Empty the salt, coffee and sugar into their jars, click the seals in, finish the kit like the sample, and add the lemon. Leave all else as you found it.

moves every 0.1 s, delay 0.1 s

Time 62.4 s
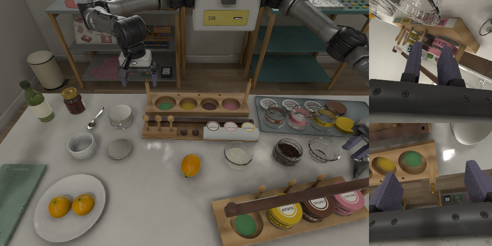C547 R457613402500600500400500500094e409579466 L624637344430561462566534433026e650599442

hold
L491499501497504499506
L479498502494509498500
L464496504489516497500
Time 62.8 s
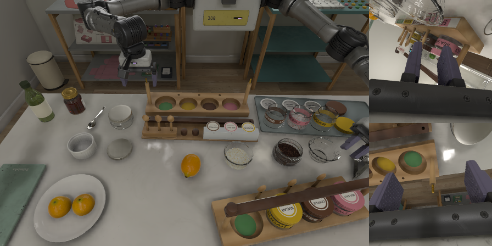C547 R457613402500600500400500500094e409579466 L622636344429560463563531429026e650599442

L452494505485521497500
L447494506484523496500
L449494506485523496500
L460495505488518497500
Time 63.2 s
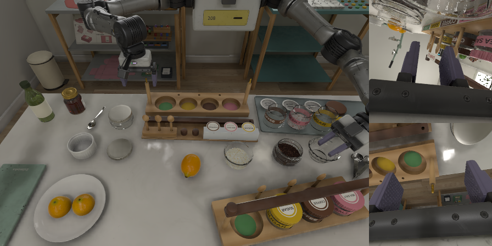C547 R457613402500600500400500500094e409579466 L601634346423558474539511409032e645601440

L473496503492512498500
L488498502496506499500e495497497
Le499497498
hold
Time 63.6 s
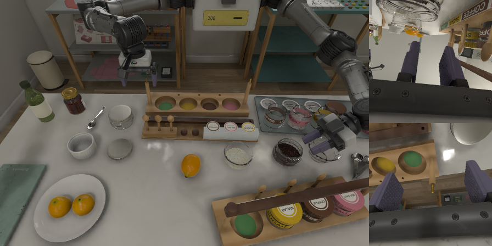C547 R457613402500600500400500500094e409579466 L591633347421558480524500403032e640601437

hold
L494504499
L488508497
L483515496
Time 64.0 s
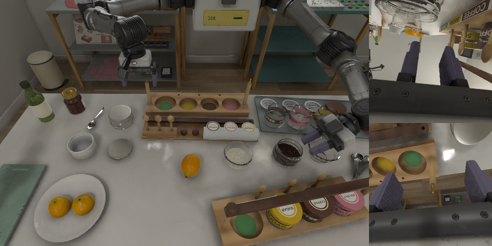C547 R457613402500600500400500500094e409579466 L590634347421557480524500403032e639601437

L483519496499499500500
L488520498
L495518499
L499514499
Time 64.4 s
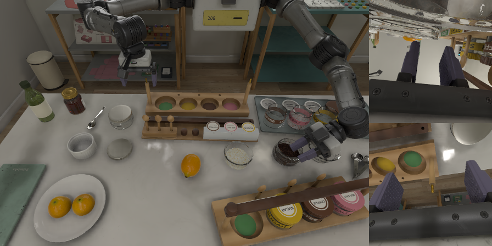C547 R457613402500600500400500500094e409579466 L584641346421557479525499403032e633604436

L500509500
L500504500
hold
L500500500
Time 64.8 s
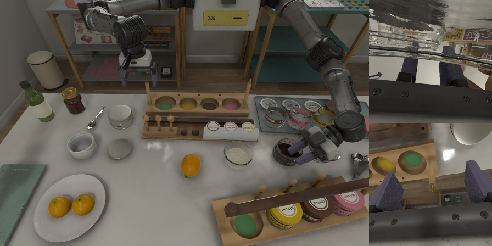C547 R457613402500600500400500500094e409579466 L584645346421557479525500403032e631606436

L500500500500500500468
hold
hold
hold
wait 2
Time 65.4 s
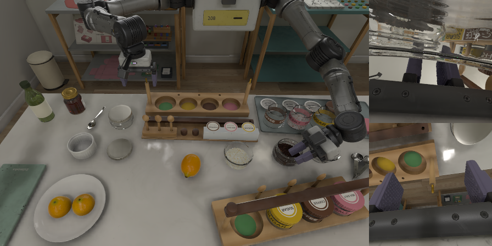C547 R457613402500600500400500500094e409579466 L584645346421557479525500403019e631606436

hold
hold
hold
hold
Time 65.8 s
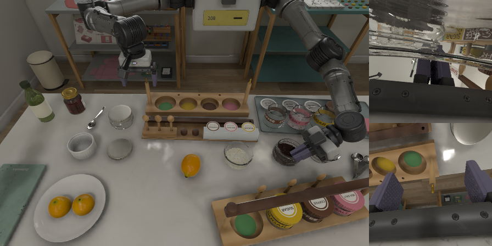C547 R457613402500600500400500500094e409579466 L584645346421557479525499403006e631606436

hold
hold
L500497500
L500494501500501500500
L499489504498503499500
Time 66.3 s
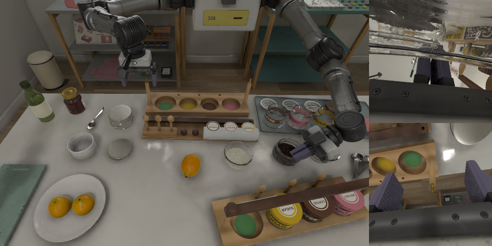C547 R457613402500600500400500500094e409579466 L584644346421557479525499403006e631606436

L498486508495505498500
L497482513493508498500
L496481517491511497500e522493507
L495481519488513497500e522493508
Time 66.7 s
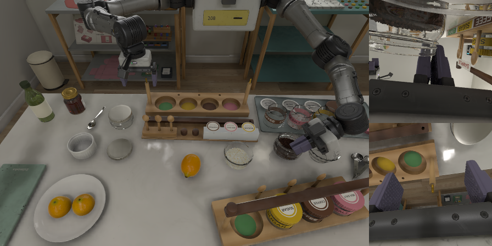C547 R457613402500600500400500500094e409579466 L583638350421558482516490402006e637605438

L495482520487513497500
L494483522488514496500
L494483522488514496500
L494481521487514497500
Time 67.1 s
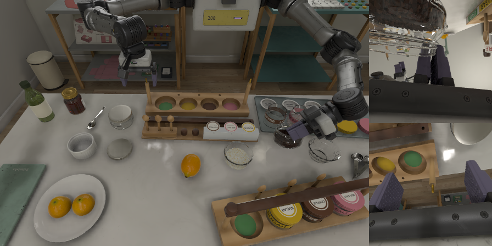C547 R457613402500600500400500500094e409579466 L580631359421560486495471404005e646603441

L494482521487514498500
L494482522487514499500
L495482522487514500500
L494483521487514501500
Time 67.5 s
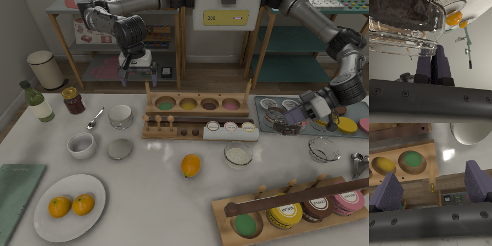C547 R457613402500600500400500500094e409579466 L577623369421560491475453415005e652601444

L494484521487513501500
L495486521487512502500e511498507
L496490520487511502500
L498494518486509503500
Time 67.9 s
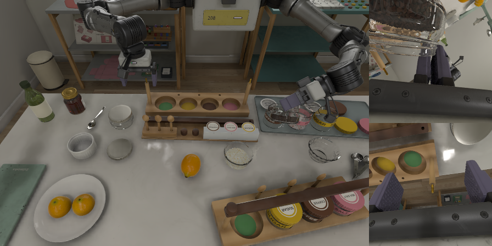C547 R457613402500600500400500500094e409579466 L575616378418557494461437433005e657601448

L500498517486506503500
L501500515486503503500
L503502513487502504500
L504501511486501504500
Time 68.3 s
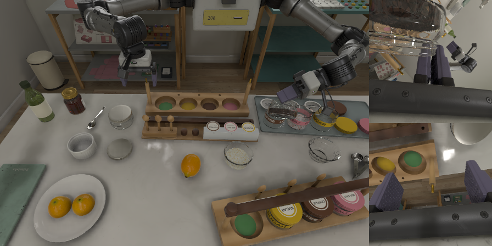C547 R457613402500600500400500500094e409579466 L575616385415552489459423451005e663604453

L503501510486500504500
L503500508488500504500
L502501507490500503500
L502500505493500502500
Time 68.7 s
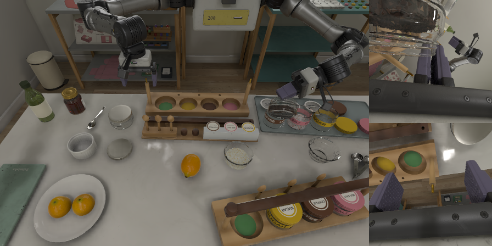C547 R457613402500600500400500500094e409579466 L576616389412544480464413467005e668608460

L501501504495500501500
hold
hold
hold
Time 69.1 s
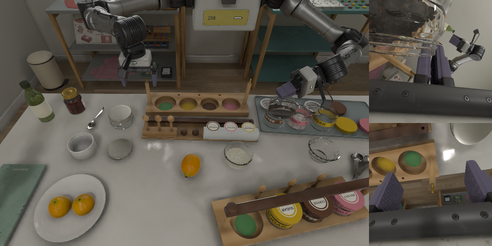C547 R457613402500600500400500500094e409579466 L577617391412541478465411472005e669609463

hold
hold
hold
hold
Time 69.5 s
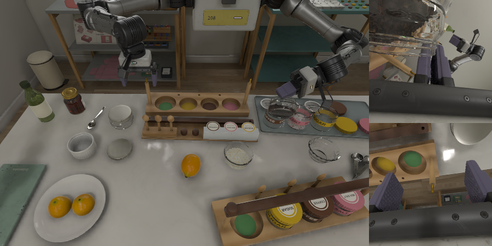C547 R457613402500600500400500500094e409579466 L577617391412542478465411472005e669609463

hold
hold
hold
L501500502495500502500
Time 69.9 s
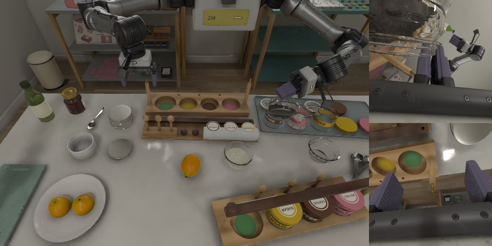C547 R457613402500600500400500500094e409579466 L577617391412542478465411472005e669609463

L502500505491500503500
L503501507491500502500
L502501506492500502500
L501501504493500502500
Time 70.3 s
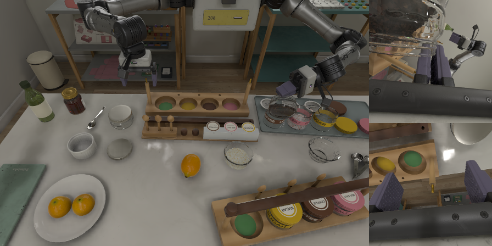C547 R457613402500600500400500500094e409579466 L577617393411536473468407482005e671611466

L501502503494500502500
L501501503494500502500
L501501504495500502500
L501500503496500501500
